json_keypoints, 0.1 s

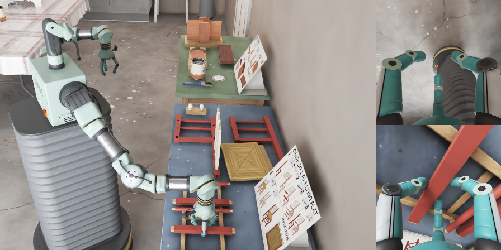R 343 -696 33, 0 0 -100, 54 84 0, 46, tips 0 -31 147, 27 16 146, -27 16 146. L 402 439 254, 0 0 -100, 86 -50 0, 53, tips 0 34 147, 30 -17 146, -30 -17 146. Base. Camera -293 -1542 1244, 45 70 -56, 85 -53 2
{"right": {"points": [342.9, -695.2, 152.6, 324.9, -723.5, 32.7, 360.8, -667.7, 32.5], "thumb": [0.0, -31.2, 146.5], "index": [27.0, 15.6, 146.4], "middle": [-27.1, 15.7, 146.3]}, "left": {"points": [402.5, 438.5, 373.8, 433.6, 420.7, 253.7, 370.8, 457.3, 254.0], "thumb": [0.0, 34.5, 146.6], "index": [29.8, -16.9, 146.1], "middle": [-29.8, -16.9, 146.1]}, "base": [0.0, 0.0, 0.000]}

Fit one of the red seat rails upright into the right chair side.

{"right": {"points": [343.1, -695.5, 149.7, 325.2, -724.2, 29.9, 361.2, -668.3, 29.6], "thumb": [0.0, -31.4, 146.6], "index": [27.3, 15.7, 146.4], "middle": [-27.4, 15.8, 146.4]}, "left": {"points": [402.5, 438.6, 373.9, 433.8, 420.6, 253.7, 370.5, 457.5, 254.0], "thumb": [0.0, 34.7, 146.7], "index": [30.2, -17.0, 146.2], "middle": [-30.2, -17.0, 146.2]}, "base": [0.1, 0.0, 0.000]}
